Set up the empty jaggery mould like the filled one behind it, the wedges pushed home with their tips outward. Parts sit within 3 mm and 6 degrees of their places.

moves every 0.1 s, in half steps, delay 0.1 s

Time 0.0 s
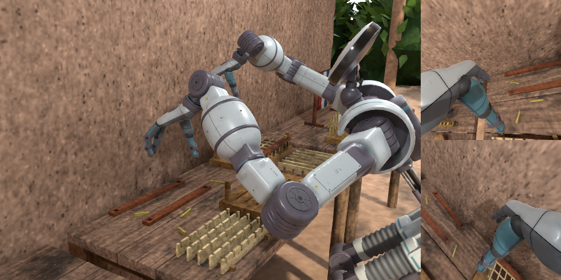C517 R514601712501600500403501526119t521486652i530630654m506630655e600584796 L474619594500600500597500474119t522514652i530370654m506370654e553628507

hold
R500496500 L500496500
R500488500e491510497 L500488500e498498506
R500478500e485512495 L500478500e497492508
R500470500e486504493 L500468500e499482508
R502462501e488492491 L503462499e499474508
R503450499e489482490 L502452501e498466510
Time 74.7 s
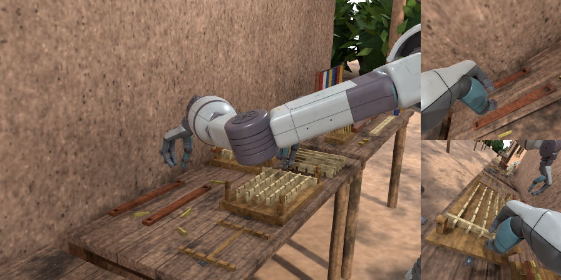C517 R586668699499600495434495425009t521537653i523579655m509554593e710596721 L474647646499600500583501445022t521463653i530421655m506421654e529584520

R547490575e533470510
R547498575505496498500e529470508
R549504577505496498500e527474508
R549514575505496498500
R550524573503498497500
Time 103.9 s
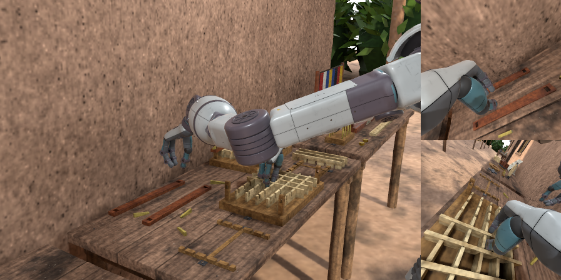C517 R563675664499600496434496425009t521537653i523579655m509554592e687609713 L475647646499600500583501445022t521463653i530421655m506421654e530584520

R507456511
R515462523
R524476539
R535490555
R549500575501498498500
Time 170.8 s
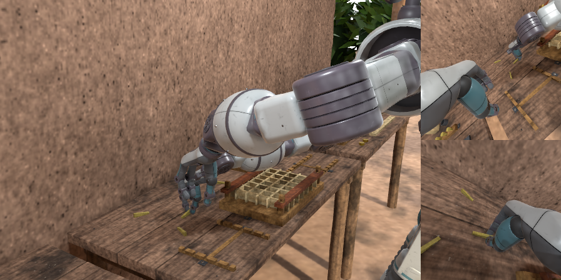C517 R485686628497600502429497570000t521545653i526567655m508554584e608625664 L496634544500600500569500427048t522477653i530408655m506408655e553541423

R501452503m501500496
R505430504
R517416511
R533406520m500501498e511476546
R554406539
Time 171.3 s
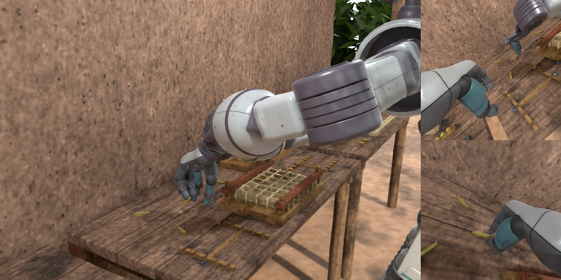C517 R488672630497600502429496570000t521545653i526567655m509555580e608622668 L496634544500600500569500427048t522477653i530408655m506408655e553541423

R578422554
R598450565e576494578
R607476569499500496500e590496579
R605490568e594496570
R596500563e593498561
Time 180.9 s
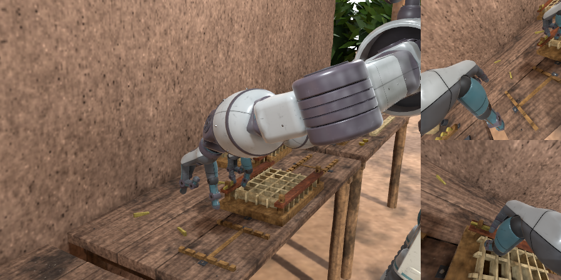C517 R531667646498600503427496569012t521535653i523580655m508554593e645623694 L496634544500600500569500427077t522509653i521377654m509446593e553541423

R504478508500496500500 Lt500489500i500510500
R498470510500492500500i500501500 Lt500490500i500510500
R492478516500482500500i500502500e507470528 Lt500490500i500510500
R485494524500470500500 Lt500490500i500511500
R478506537500454500500 Lt500490500i500511500
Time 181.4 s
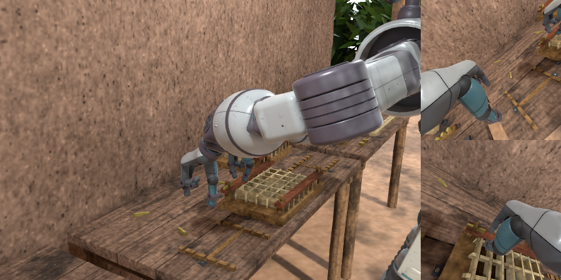C517 R531662648498600503423496564011t521535653i523579655m508554593e646620698 L496634544500600500569500427052t522492654i522395655m509446593e553541423

R473510545500442500500 Lt499490500i500511500
R469510557498434499500e534436559 Lt500490500i501510500
R467510561497428501500e526428558 Lt500491500i501510500
R467512562497426501500e515426552 Lt500491500i501511500
R466510558497428501500e500428540 Lt500490500i500504500
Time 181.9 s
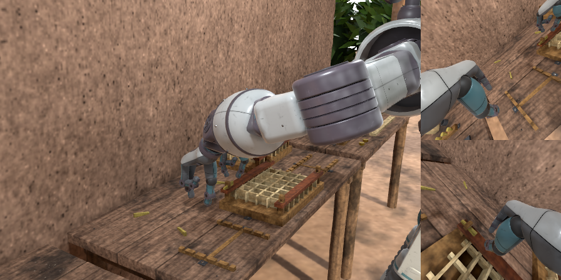C517 R524664659498600502402498520011t521535653i523580655m508554593e652606710 L496634544500600500569500427028t522477654i522412655m509446593e553541423

R468508554497434501500 Lt500490500i500504500
R472506549497442501500e473434527 Lt501497499i501505499
R475510546496446501500e466444517 Lt500500499i500501500
R473508545497448501500e461462507 Lt500498500i500501500
R472506547497448501500 Lt500493499i500505499m500500499
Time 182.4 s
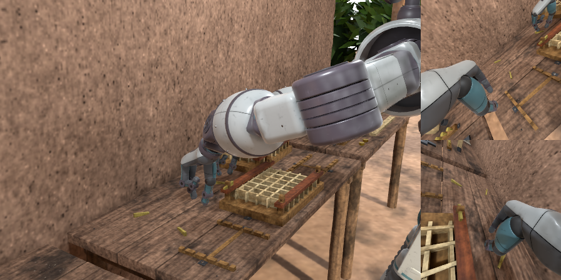C517 R517667672498600500406498465011t521535653i523580655m508554593e648590718 L496635544500600500569500427014t522467653i523420654m509446593e553541423

R473510545498446499500 Lt500501500i500499500m499500500
R470508549498442499500 Lt499500500i500499500
R468508548500438500500 Lt500495499i500504499m500500499
R469512550501434498500 Lt500500501i500498501m501500500
R466510554503432499500 Lt500499500i500500501
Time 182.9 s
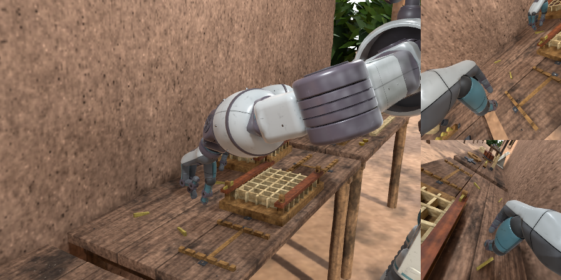C517 R510668684498600497434496425011t521535653i523580655m508554593e635590713 L496634544500600500569500427010t521464653i523421654m508446593e553541423

R467510550503438499500 Lt500502501i500497501m500500501
R472512541503446499500 Li500499500
R480520533503458499500
R485528524503468499500
R495534515503482497500
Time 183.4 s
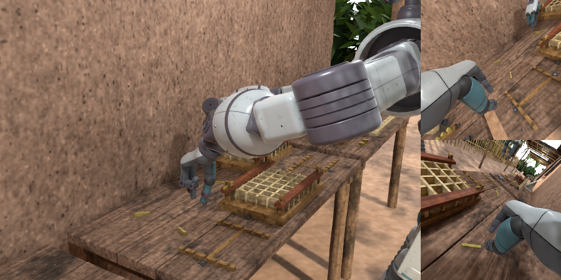C517 R503671695499600495478495403011t521535653i523580655m508554593e608589697 L496634544500600500569500427011t521464653i523420655m509446593e553541423

R498532506503492497500
R501520504
hold
hold
hold
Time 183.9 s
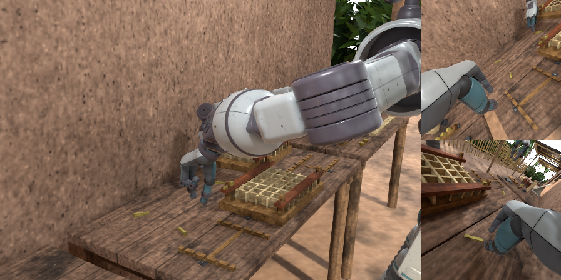C517 R503677697500600496486496401011t521535653i523580655m508554593e599589689 L496634544500600500569500427011t521464653i523420655m509446593e553541423

hold
R510516502i500499500
R519532505502500501500t500503500i500495500
R521544506e515516505
R513540505499500502500t500503500i500495500e502510494
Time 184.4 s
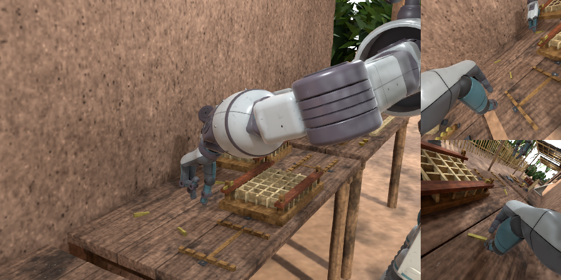C517 R505681698500600497486497401009t521537653i523577655m508554593e600591689 L496635544500600500569500427011t521464653i523420655m509446593e553541423

R506528502t500503500i501495500e494506487
R501518498i501495500
Rt500503501i501495500
Rt500503500i501495500
Rt499504500i500495500
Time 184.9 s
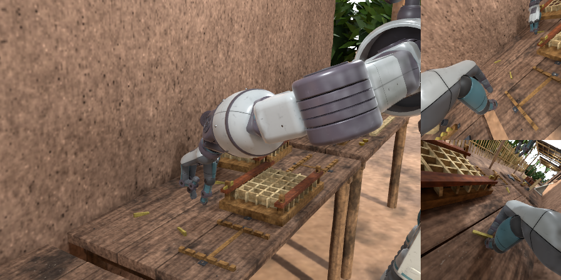C517 R506686698500600496486496401001t522540653i525570655m508554593e600592688 L496634544500600500569500427011t521464653i523420655m509446593e553541423

R500504500t500506500i500495500
Rt500503500i500498500
Rt500505499i501494498m500500499
Rt501510496i502488495m500500496
Rt501515495i502485494
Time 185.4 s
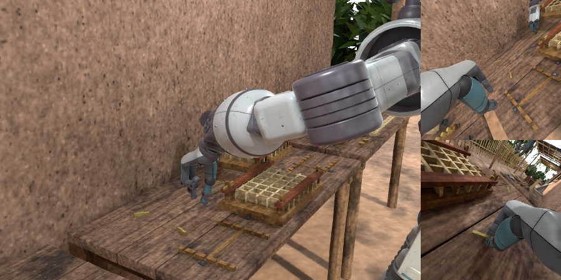C517 R506686698500600497486497401000t521542654i525566655m508554592e600592688 L496634544500600500569500427011t521464653i523420655m509446593e553541423

Ri502487495m500500496
R503496499i502487495m500500496
R506482496m500500496
R515468495m500500496
R530458494
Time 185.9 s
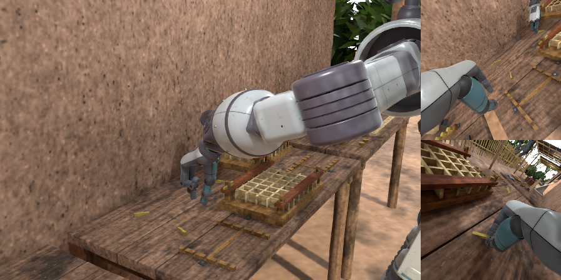C517 R507684698500600497486497401000t521543653i525565655m508555585e602593690 L496635544500600500569500427011t521464653i523420655m509446593e553541423

R549452488m500500496
R564440483
R577428477497498501500m500501497e607478579
R591422471498494499500e611470574
R605424468498484499500e607468564
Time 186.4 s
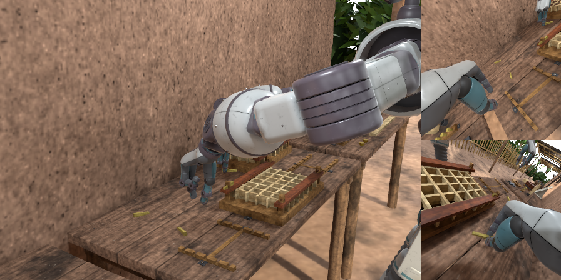C517 R521670694499600498487497401000t521543653i525565655m508555580e624590707 L496634544500600500569500427011t521464653i523420655m509446593e553541423

R615430465498472499500e594472551
R620448463497456497500e574476535
R620470463497440497500e553484524
R615488463497430497500e537488515
R613498464498426495500e526492511
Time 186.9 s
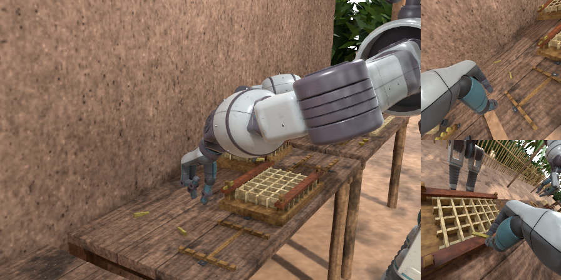C517 R550656684499600498522498402000t521543653i525565655m508556580e646583720 L496634544500600500569500427011t521464653i523420655m509446593e553541423

R613500464499428496500t503515495m500500499e528492510
R620504463499434496500e538492512
R626506463499448496500e555494513
R626510463499464496500e567496514
R615510465499480497500e572496511
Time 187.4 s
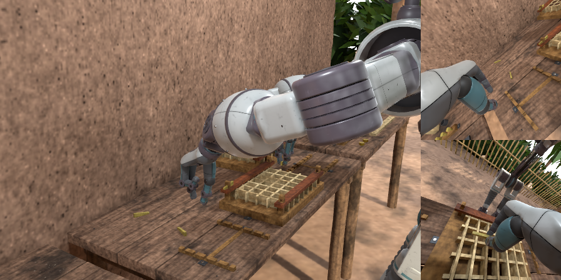C517 R580657675502600498568497427000t521544653i525566655m508556579e657581723 L496635544500600500569500427011t521464653i523420655m509446593e553541423

R599510468e569494508
R582510474
R566508481
R548510485
R526512492
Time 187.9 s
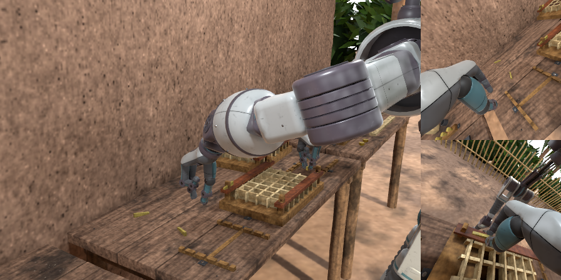C517 R602659668503600498572497431000t521544653i525566655m508556579e674579725 L496634544500600500569500427011t521464653i523420655m509446593e553541423

R512512496
hold
hold
hold
hold
hold
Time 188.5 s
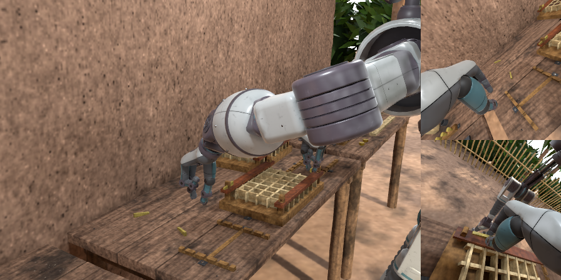C517 R604660667503600498572496431000t521544653i525566655m508556579e677580725 L496634544500600500569500427011t521464653i523420655m509446593e553541423

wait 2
R502514501
R504526501500502500500
R506526502
R504514506
R506506506
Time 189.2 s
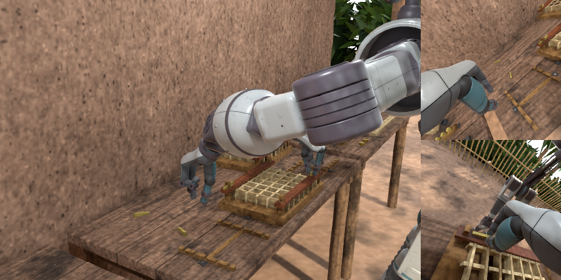C517 R605664668503600498572496430000t521544653i525566655m508556579e678581725 L496634544500600500569500427011t521464653i523420655m509446593e553541423

R506506506
R505504508
R505502508
R507500511
R507500509
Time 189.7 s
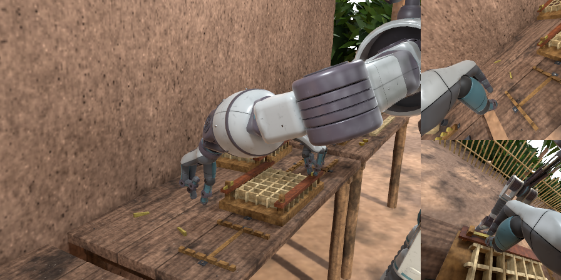C517 R606665670503600497572496430000t521544653i525566655m508556579e679581725 L496634544500600500569500427011t521464653i523420655m509446593e553541423

R505500508
hold
R502500505
R501500503
hold
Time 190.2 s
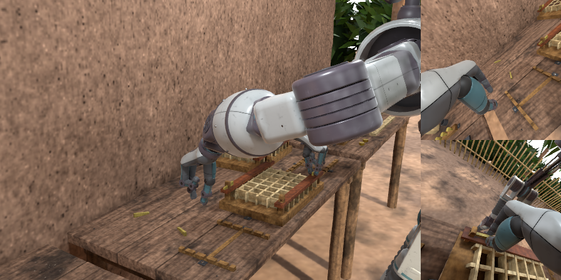C517 R607665671503600497572496431000t521544653i525566655m508556579e681580725 L496634544500600500569500427011t521464653i523420655m509446593e553541423

hold
Rt502507498i501493498
Rt500501500i500499500
Rt500499500i500501500
hold
Rt500499500
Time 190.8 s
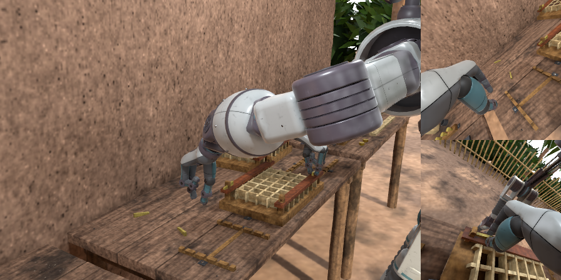C517 R607665671503600497572496430000t520542653i525568655m508556579e681580725 L496634544500600500569500427011t521464653i523420655m509446593e553541423

Ri500501500
Rt500495500i499505500m500500501
Rt501491500i498515500m500500502
Ri498512499m500499509
Rt501496500i499507499m500499506
Rt500501500i500501500m500499508
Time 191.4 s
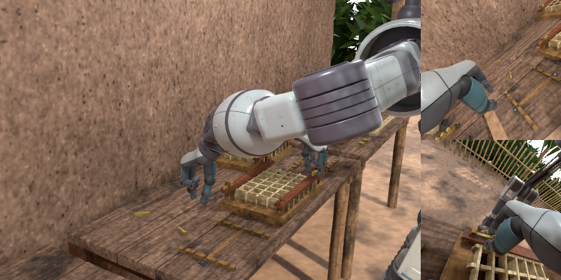C517 R607665671503600498572496430013t521534653i523580655m509555582e681580725 L496634544500600500569500427011t521464653i523420655m509446593e553541423

Rm500500507
R495500496t500502500
R488500487
R477498481500498500500
R469498480e465506498
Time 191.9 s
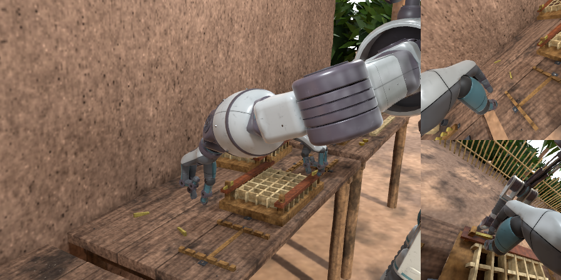C517 R606665670503600498572496430012t521535653i523581655m509554592e680581725 L496634544500600500569500427011t521464653i523420655m509446593e553541423

R467498492e467502499
R471498509
R482498521
R499498525
R512500526499498502500
